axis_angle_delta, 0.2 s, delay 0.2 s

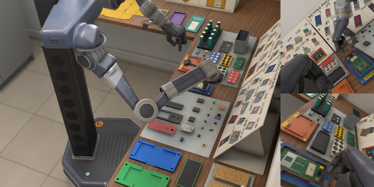R 538 -47 797, -12 7 -99, 41 91 1, 5, tips 17 33 106, 18 61 108, 7 44 74, -10 40 66, -21 39 60. L 410 116 881, 27 -14 -95, -85 42 -30, 0, tips 21 -44 81, 17 -48 124, 6 -44 74, -10 -40 66, -22 -38 59. Base. Camera 439 -1351 1992, -11 72 -69, 99 10 -6

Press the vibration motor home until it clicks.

right position: 1.2 -0.9 1.2; thumb: 0.0 0.0 0.0; index: 0.0 0.0 0.0; middle: 0.0 0.0 0.0; little: 0.0 0.0 0.0
left position: 0.0 0.0 0.0; thumb: 0.0 0.0 0.0; index: 0.0 0.1 0.0; middle: 0.0 0.0 0.0; ring: 0.0 0.0 0.1; little: 0.0 0.0 0.0
